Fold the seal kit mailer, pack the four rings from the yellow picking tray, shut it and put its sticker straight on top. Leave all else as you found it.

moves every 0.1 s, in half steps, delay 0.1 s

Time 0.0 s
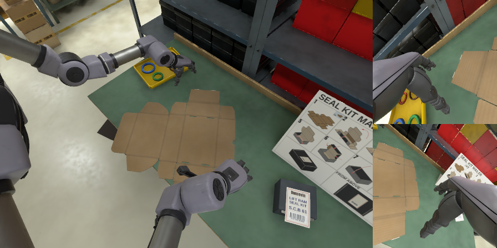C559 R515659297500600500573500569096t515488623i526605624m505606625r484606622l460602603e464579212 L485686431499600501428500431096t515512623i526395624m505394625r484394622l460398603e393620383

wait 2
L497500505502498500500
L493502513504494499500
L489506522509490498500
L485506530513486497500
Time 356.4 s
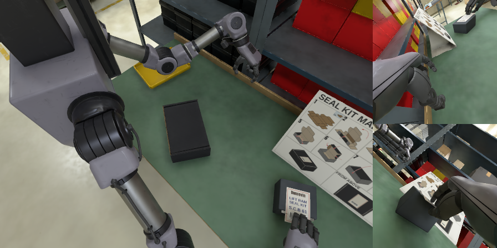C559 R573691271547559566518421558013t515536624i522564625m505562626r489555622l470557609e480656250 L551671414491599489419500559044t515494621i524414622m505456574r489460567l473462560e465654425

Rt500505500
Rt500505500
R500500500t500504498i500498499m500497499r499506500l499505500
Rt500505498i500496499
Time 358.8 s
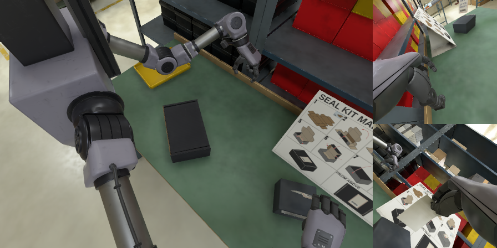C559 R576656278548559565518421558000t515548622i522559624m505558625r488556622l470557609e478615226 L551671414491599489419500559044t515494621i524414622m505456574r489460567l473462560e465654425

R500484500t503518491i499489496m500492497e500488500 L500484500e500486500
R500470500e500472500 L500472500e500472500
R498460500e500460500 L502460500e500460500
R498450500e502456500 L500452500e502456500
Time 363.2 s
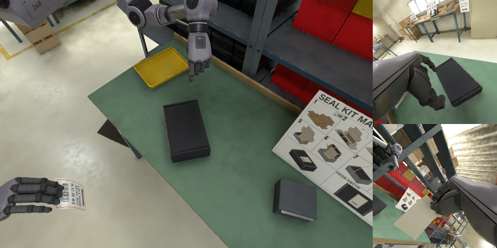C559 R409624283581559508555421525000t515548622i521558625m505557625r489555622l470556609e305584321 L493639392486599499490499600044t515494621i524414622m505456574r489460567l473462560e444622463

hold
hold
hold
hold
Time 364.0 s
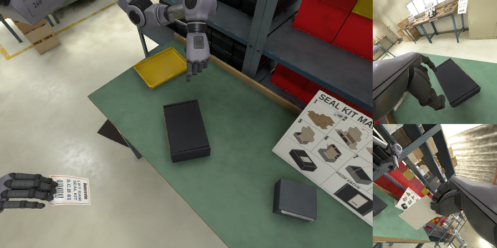C559 R406624284580559506556421524000t515548622i521558625m505557625r489555622l470556609e302587325 L492640391486599499491500600044t515494621i524414622m505456574r489460567l473462560e444623464

R578532576493506505500 L513596499500486500500t500495493
R579530572492508507500 L513592495500486500500t500495493i500504493
R577526570492506507500 L512592490498486500500t500497499i500502500r500500499
R577526572493506505500 L514594493498484498500t500490499i499510498m500500498r500500498l500500498
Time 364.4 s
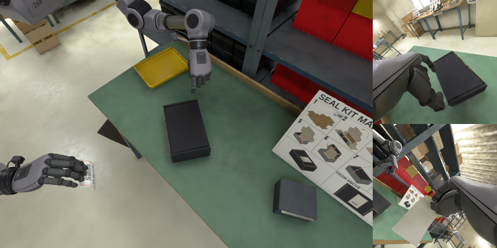C559 R423631300577563499561425526000t515548622i521558625m505557625r489555622l470556609e306613335 L495660390485599498481499598035t515488613i524420614m505456574r489460567l473462560e441627466

R578530574495506505500 L513594495500484498500t500498498i500502498m500500499r500500499l500501500
R577528572494506507500 L511586494500486498500t500492498i499507497m500500498r500500499l500500499
R577528572492506507500 L507552495t501487497i499511496m500500497r500500497l500500498
R576528574492506507500 L502518498t500503500i500497500m500500501r500500501l500500501
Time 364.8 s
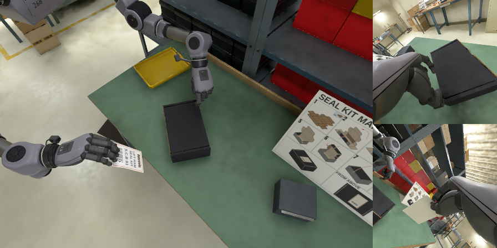C559 R440638315574566492566430526000t515548622i521558625m505557624r489555622l470556609e319631345 L498679389486599497471499596025t515481611i523426612m505456573r489460565l473463559e440628466

R578530574494506507500 L502502500498498500500t500505497i501495498
R576530574494504507500 Lt500511499i501490500l500500502
R574530573494504507500 Lt500505499
R576530574492506507500
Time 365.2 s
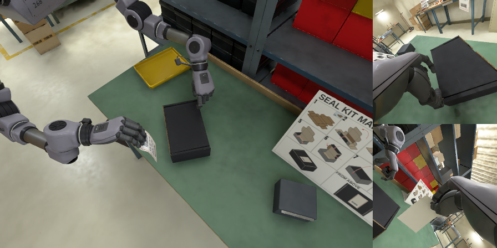C559 R454643329571569486570434527000t515548622i521558625m505557624r489555622l470556609e331640354 L498680389486599496470500595028t516483609i524424611m505456574r489460566l473463560e440628467

R580530574492506507500
R576530574494504507500 L500500500
R575530571494504507500
R575530571494506507500
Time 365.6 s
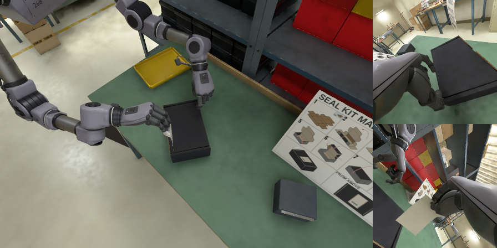C559 R471650344567571479574438527000t515548622i521558625m505557624r489555622l470556609e348648369 L498680389487599496470500595031t516485610i524422611m505456574r489460566l473463560e440628467

R574528573494506507500
R571526570494504507500
R542516542
R516506514498500502500i499488495r500499500l500499500
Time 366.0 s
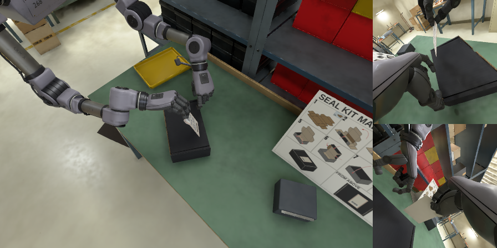C559 R489657361562574473579444526000t515548622i521558625m505557624r489555622l470556609e365649387 L498680389487599496470500595031t516485610i524422611m505456574r489460566l473463560e440628467

hold
R498500500
hold
hold
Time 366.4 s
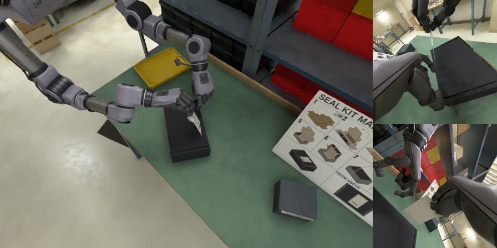C559 R489657361562574472579444527000t515548622i521558624m505557624r489554622l470555609e365649387 L498680389487599496470500595031t516485610i524422611m505456574r489460566l473463560e440628467

R500500498
R501500496
hold
hold
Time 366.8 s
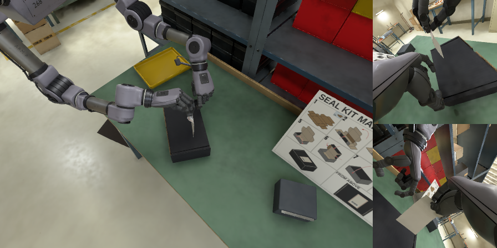C559 R489657361562574472579444527000t515548622i521558624m505557624r489554622l470555609e366649387 L498680389487599496470500595031t516485610i524422611m505456574r489460566l473463560e440628467

hold
R512500501510496502500 L502520500
R526500502520492504500 L502540502
R535500501524490503500 L502546502
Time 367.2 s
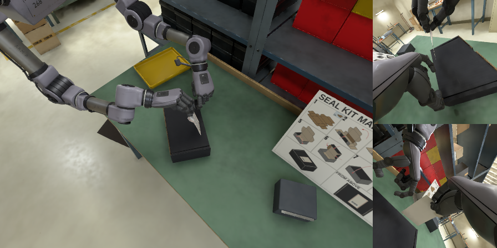C559 R491658361561576477579444525000t515548622i521558624m505557624r489554622l470555609e369647385 L498683389486599496470500595031t516485610i524422611m505456574r489460566l473463560e441627467

R533502501524490503500 L499542504
R518500502 L497532503
R504498501504498501500 L500520502
L497516503
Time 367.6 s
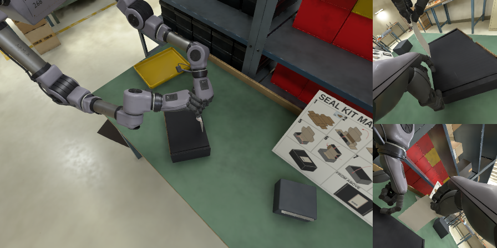C559 R497658362561579490578442522000t515548622i521558624m505557624r489554622l470555609e374645382 L498690389486599496470500595031t517486609i524422611m505456574r489460566l473463560e442626466

L495516503500502500500t498500501
Lt497500502
hold
L493516503500500500500
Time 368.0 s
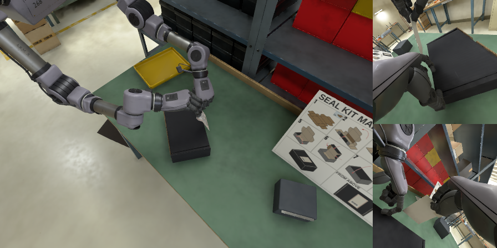C559 R496658362561579491578442522000t515548622i521558624m505557624r489554622l470555609e374645382 L498690389487599496471500596032t517486609i524422610m505456574r489460566l473463560e442626466

R492504498 Lt496500502
R480508498500498500500 Li500499501
R470510498500496500500 Lt495500502
R467510499500496500500
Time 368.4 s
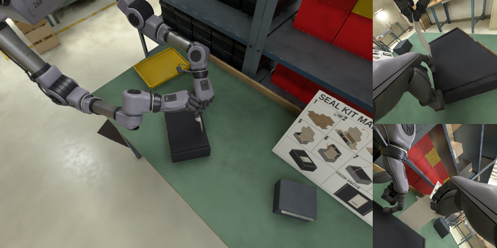C559 R494659362561579491578442523000t515548622i521558624m505557624r489554622l470555609e371646382 L498690389487599496470499596032t517486609i524422610m505456574r489460566l473463560e442626466

R472510498500496500500 Lt495500503
R474510498 L495516505
R482506498500498500500 Lt495499503
Li500499501
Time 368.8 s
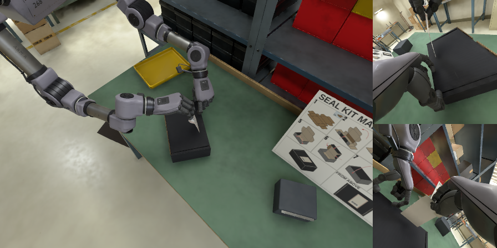C559 R488661361561579493578442525000t515548622i521558624m505557624r489554622l470555609e366648381 L498690389487599496470499595032t516486609i524422611m505456574r489460566l473463560e442626466

hold
Li500499501
hold
hold
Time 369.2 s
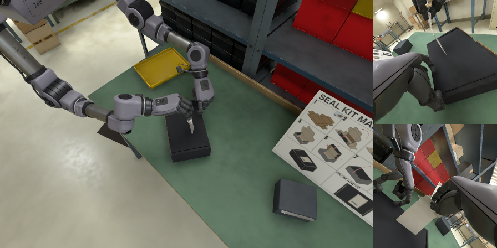C559 R488661361561579493577442525000t515548622i521558624m505557624r489554622l470555609e366648381 L499689389487599497470499595032t515486610i524422611m505456574r489460566l473463560e442626466

Li500499500
R498500502
hold
hold
